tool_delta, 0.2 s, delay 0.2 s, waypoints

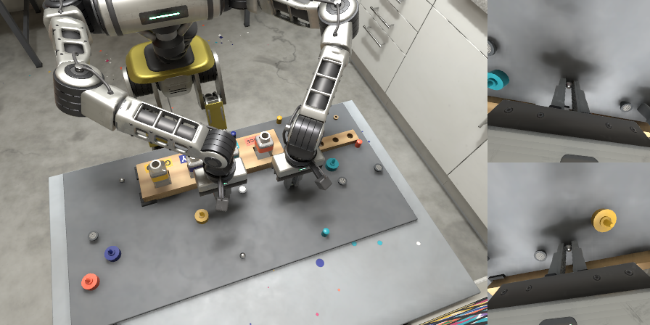R -40 739 360, 0 100 0, -95 0 -31, 13. L 135 739 399, 0 100 0, -95 0 -32, 13. Base. Camera 763, 2 85 53, 100 -2 0

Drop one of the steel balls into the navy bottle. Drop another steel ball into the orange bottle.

R499501480500500500497 L500501484500501500497 B500500500
